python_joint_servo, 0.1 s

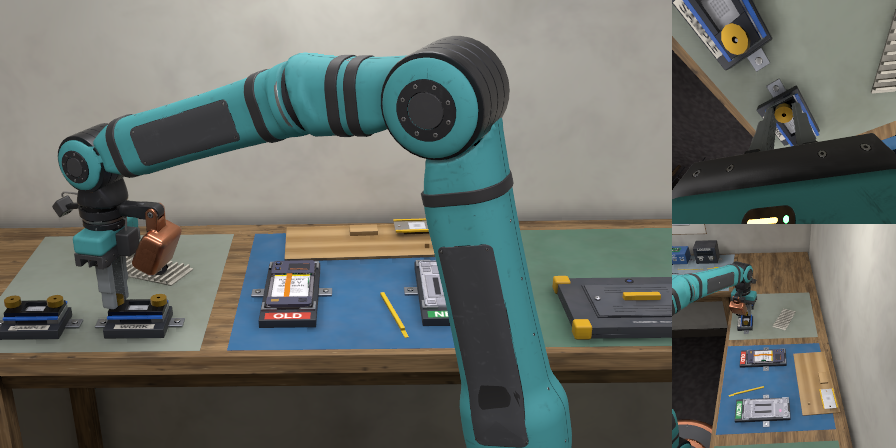R joints -35 8 102 0 70 170, 603 374 51, 0 0 -100, 70 -71 0, 24. Camera -651 640 696, 81 -42 -40, -47 -88 -2
arm.servo_j([-0.604, 0.137, 1.784, -0.002, 1.221, 2.966])
arm.gripper.move(0.024)

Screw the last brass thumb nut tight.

arm.servo_j([-0.604, 0.137, 1.781, -0.003, 1.225, 2.775])
arm.gripper.move(0.039)
